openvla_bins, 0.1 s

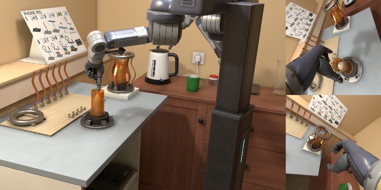R 116 -262 1839, -21 89 41, -79 -40 46, 46, tips 15 16 124, 23 77 125, 6 77 125, -10 41 66, -21 39 59. L -196 -45 1532, -6 95 31, 19 31 -93, 71, tips 15 12 123, 16 -103 125, 5 -45 79, -10 -40 66, -22 -39 59. Base. Camera 637, 4 -95 -32

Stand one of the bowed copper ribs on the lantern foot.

128 128 128 128 128 128 123 128 128 128 128 128 128 128 128 128 128 128 128 128 128 128 128 128 128 128 128 128 190 128 128 128 128 128 128 128 128 128 128 128 128 128 128 128 128 128 128
